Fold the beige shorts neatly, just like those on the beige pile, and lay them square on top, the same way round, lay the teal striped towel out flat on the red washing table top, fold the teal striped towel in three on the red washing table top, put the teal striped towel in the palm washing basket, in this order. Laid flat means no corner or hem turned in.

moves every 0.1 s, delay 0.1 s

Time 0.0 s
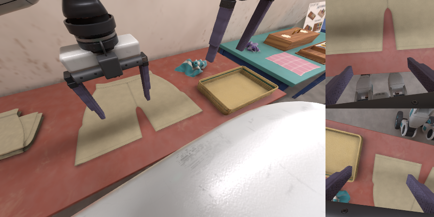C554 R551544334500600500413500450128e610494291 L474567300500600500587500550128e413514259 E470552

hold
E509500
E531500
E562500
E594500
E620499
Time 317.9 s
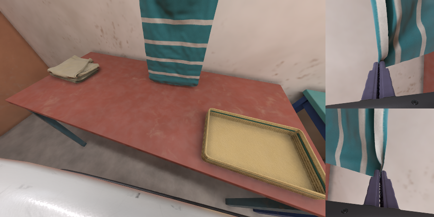C551 R550497390524542587511409540003e575497276 L479497409524542587489591459002e418508305 E512550

R497523489495500502500 L497523490496500501500e487505497
R496520483495500501500 L495521484495500501500
R495519480495500501500 L495519480495501501500
R495519480495500501500 L495519479495501501500
R495518480494500502500 L495519480494500502500
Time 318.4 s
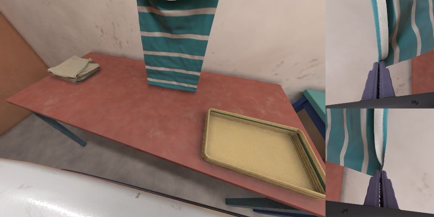C551 R548509382523549584513413548003e582500275 L477509402524549584487587452002e410511303 E512550

R495519480494500502500 L495518480494500502500
R495519480495500501500 L495518480495500501500
R495519480495500501500 L495519480495500501500
R495518480495501501500 L494519481495500501500
R495518481495500501500 L495519481495500501500
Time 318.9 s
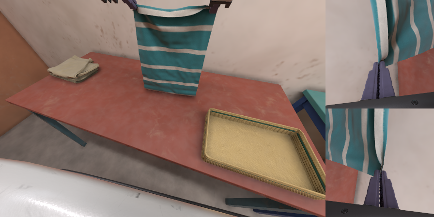C551 R545520371522558579516418556003e587501274 L474520391523558579485582444002e403514301 E512550

R495519481496500501500 L495519480496500502500e488503493
R495519480496500501500 L495518480496500502500e488502492
R495519480495500501500 L495518480495500501500
R495519480494500502500 L495519480494500501500
R495519480494500502500 L495520481494500502500
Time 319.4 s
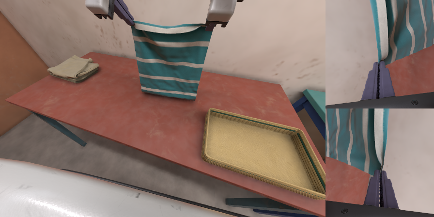C551 R542530360520564574517423562003e591503273 L471530379521564574483577438002e397516297 E512550

R495519480494500501500 L495520480494500502500
R495519480494501501500 L494519480494500501500
R494519481494501502500 L494519480494500501500
R495519481493500502500 L495519480494500502500
R495519480494500502500 L496519480493500502500
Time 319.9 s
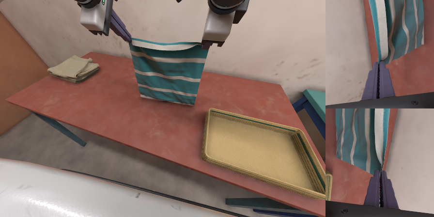C551 R539540349518572566520431570003e593505273 L468540368519572567481569431002e392519294 E512550

R495520480494500502500 L495520481493500502500
R495520480494500501500 L494520481494500502500
R495520480494500501500 L495519480494500502500e493501494
R495519480494500502500 L495519480494500502500
R495519480493500502500 L495518480493500501500
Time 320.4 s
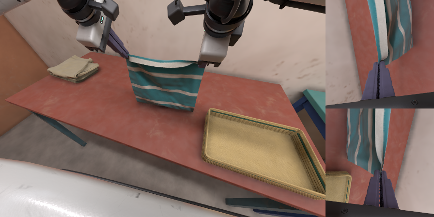C551 R536551338516580558522439577003e595508274 L465551357516580558478560423002e388521292 E512550

R495519480492500502500 L494520480492500502500
R494519480492500502500 L495520480492500502500
R495519480492500502500 L495519479492500502500
R495519480492500502500 L495519479492500502500
R495519479492500502500 L495519480492500502500
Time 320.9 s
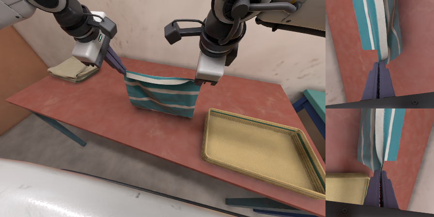C551 R533562326513588546524452584003e596512275 L462562346513588546477548416002e385524290 E512550

R495519479492500502500 L495519479492500503500
R494520479491500502500 L494519479492500503500
R494519479491500503500 L494519479491500502500
R494519479491500503500e502507501 L494519479490500502500
R495519479491500503500 L495519479490500503500
